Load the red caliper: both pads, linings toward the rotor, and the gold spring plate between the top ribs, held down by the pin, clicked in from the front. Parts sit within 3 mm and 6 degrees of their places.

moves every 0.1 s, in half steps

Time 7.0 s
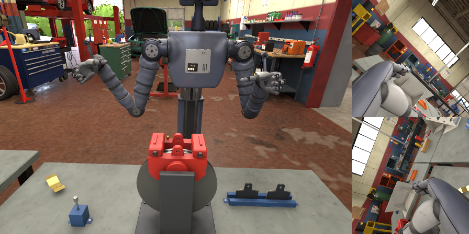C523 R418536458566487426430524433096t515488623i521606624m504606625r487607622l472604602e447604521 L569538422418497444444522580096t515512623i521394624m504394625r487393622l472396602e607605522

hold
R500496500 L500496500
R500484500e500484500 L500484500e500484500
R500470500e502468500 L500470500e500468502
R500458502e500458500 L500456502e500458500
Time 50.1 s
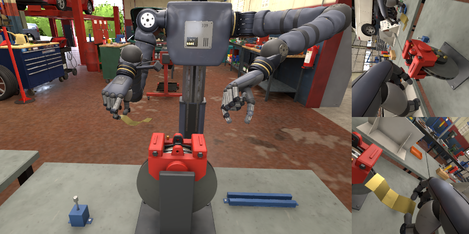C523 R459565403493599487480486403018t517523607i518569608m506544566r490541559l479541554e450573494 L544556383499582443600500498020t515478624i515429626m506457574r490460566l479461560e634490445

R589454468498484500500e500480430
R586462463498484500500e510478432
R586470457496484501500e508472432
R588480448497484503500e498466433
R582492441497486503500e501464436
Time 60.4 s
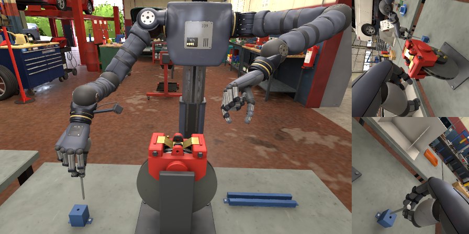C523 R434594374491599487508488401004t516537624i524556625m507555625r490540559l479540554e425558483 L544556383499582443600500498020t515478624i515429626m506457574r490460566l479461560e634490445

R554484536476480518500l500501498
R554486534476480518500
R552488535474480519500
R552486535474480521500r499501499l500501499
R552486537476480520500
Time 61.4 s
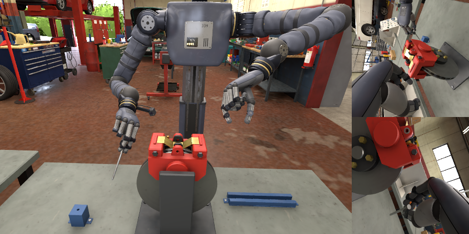C523 R461586392473573437551456426003t516537624i524556625m506554625r490543555l478542551e428567512 L544556383499582443600500498020t515478624i515429626m506457574r490460566l479461560e634490445

R549488533476480520500
R550488535474480519500
R550488535474480519500
R549488533476480518500
R547488534476482518500
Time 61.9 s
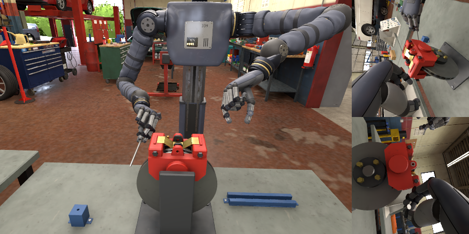C523 R474581400476551418571452449003t516537624i524556625m506554625r490543555l478542551e434570524 L544556383499582443600500498020t515478624i515429626m506457574r490460566l479461560e634490445

R547488534474482519500
R547488532474480521500t499515495
R547490532474480521500
R547488532476480518500
R547488532476480518500
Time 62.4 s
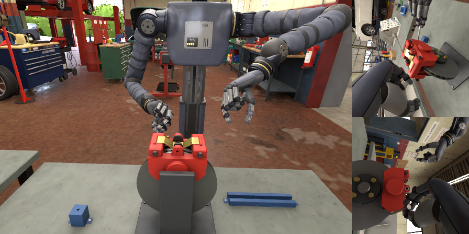C523 R487577409484526405587457474003t516537624i524556625m506554625r490543555l478542551e442571533 L544556383499582443600500498020t515478624i515429626m506457574r490460566l479461560e634490445

R547488532474480519500
R548488530474480519500
R547488526476480520500
R543490516478482518500
R530492495482486512500
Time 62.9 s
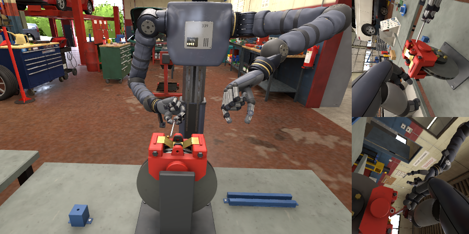C523 R501573416499502400595470499003t516537624i524556625m506555625r490543555l478542551e446571537 L544556383499582443600500498020t515478624i515429626m506457574r490460566l479461560e634490445

R517494477490490509500
R507496480495494505500
hold
hold
hold
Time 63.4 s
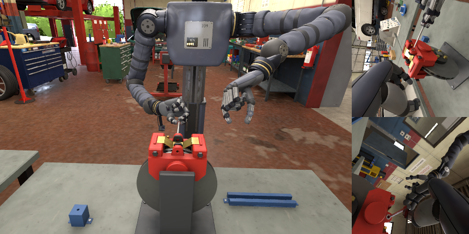C523 R503572413504497400596474505003t516537624i524556625m506555625r490543555l478542551e445572532 L544556383499582443600500498020t515478624i515429626m506457574r490460566l479461560e634490445

hold
R497500497500496500500
R494502491498492500500t498514495m499491496
R493502489
R498500490
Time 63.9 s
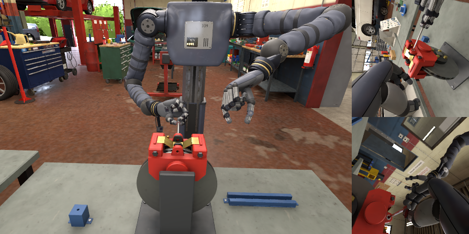C523 R502573411508496400596474509003t515537624i524556625m506554625r490543555l478542551e442572529 L544556383499582443600500498020t515478624i515429626m506457574r490460566l479461560e634490445

R500498492
R501500494
R500500492
R500500490
hold
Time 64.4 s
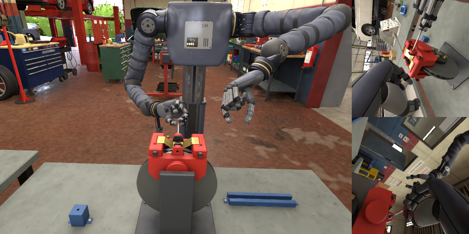C523 R502572409508496400596474509003t515537624i524556625m505554625r490543555l478542551e442573527 L544556383499582443600500498020t515478624i515429626m506457574r490460566l479461560e634490445

R500500498
hold
hold
R501500487i498491497m500491495
R501500477
R499500469500498498500
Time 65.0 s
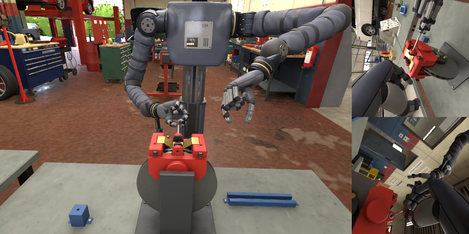C523 R503572406508496400596474509003t515537624i524556625m506554625r490543555l478542551e443573524 L544556383499582443600500498020t515478624i515429626m506457574r490460566l479461560e634490445

R498500467
R498498467500500500500
R499500469
R498500474
R498500474
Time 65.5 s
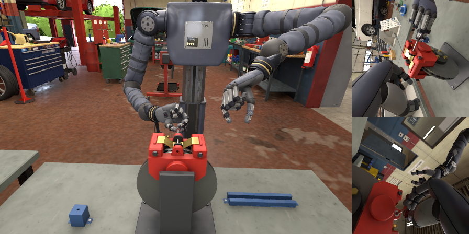C523 R502572399509495400596474510003t515537624i524555625m506554625r490543555l478542551e443574517 L544556384499582443600500498020t515478624i515429626m506457574r490460566l479461560e634490445

R497500472
R497500470t499511497i498494498m500493497
R499500480t500504499i499498499m500498499
R498502492t500499500i500501500m500501500
Rt501498500i500502500m500503500
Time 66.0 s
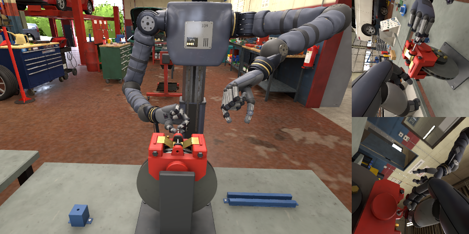C523 R502572396509495400596474509005t514536624i524556625m506554624r490543555l478542551e443574514 L544556383499582443600500498020t515478624i515429626m506457574r490460566l479461560e634490445

Rt501497500i500503500m500504501
Rt500496500i500504500m500504501
R500500502t500494500i500508500m500508501r500498504l501498502
R503500514502506500500t500496500i500506500l500499503
R504498524504510501500r500498507l501498506
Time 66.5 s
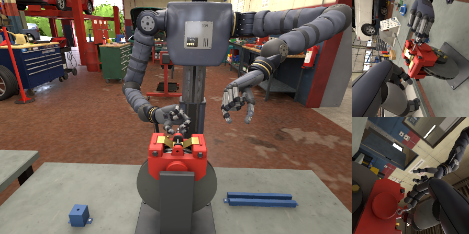C523 R502573396507496400596474507019t515529624i524564626m506563625r490542558l478541553e444574515 L544556383499582443600500498020t515478624i515429626m506457574r490460566l479461560e634490445

R506496532506514501500r500500504l500499504
R506498532506514501500r500500502
R503498520504510499500r500500502l500500502
hold
Rr500500502
